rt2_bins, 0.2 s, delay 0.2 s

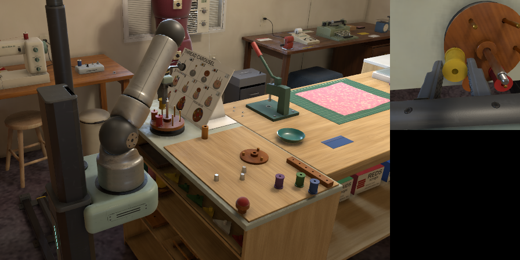R 419 452 123, 0 0 -100, 0 -100 0, 31. Base. Camera -342 -1039 786, 48 76 -44, 85 -52 3

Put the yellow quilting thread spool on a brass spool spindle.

0 128 128 119 128 128 128 255 128 128 128
